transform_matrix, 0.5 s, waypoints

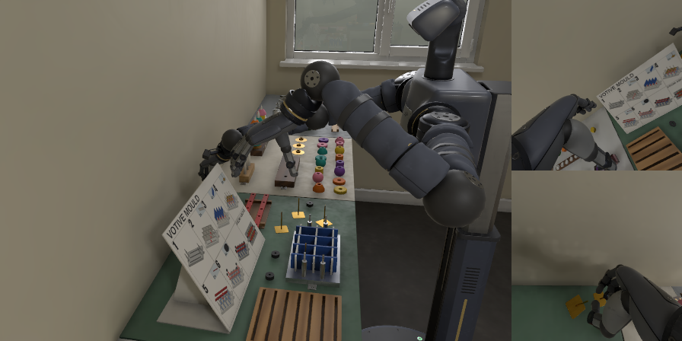R 737 -157 97, 0 1 -100, 85 -53 -1, 6, tips 18 32 106, 18 61 108, 7 44 74, -10 40 66, -22 39 59. L 450 399 426, 0 0 -100, -100 0 0, 96, tips 15 12 123, 21 -106 124, 4 -106 125, -13 -107 122, -28 -104 102. Base. Camera 319 1250 813, 16 -90 -41, -98 -17 -1
right matrix: 0.534 0.845 -0.001 0.737 0.845 -0.534 0.011 -0.157 0.009 -0.006 -1.000 0.097; gripper: 0.006; thumb: 0.018 0.032 0.106; index: 0.018 0.061 0.108; middle: 0.007 0.044 0.074; ring: -0.010 0.040 0.066; little: -0.022 0.039 0.059
left matrix: 0.000 -1.000 0.000 0.450 -1.000 0.000 -0.001 0.399 0.001 0.000 -1.000 0.426; gripper: 0.096; thumb: 0.015 0.012 0.123; index: 0.021 -0.106 0.124; middle: 0.004 -0.106 0.125; ring: -0.013 -0.107 0.122; little: -0.028 -0.104 0.102
base: 0.000 0.000 0.000

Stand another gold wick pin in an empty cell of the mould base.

right matrix: 0.550 0.835 0.000 0.739 0.835 -0.550 -0.001 -0.159 -0.001 0.000 -1.000 0.066; thumb: 0.018 0.031 0.107; ring: -0.010 0.041 0.065; little: -0.021 0.039 0.059
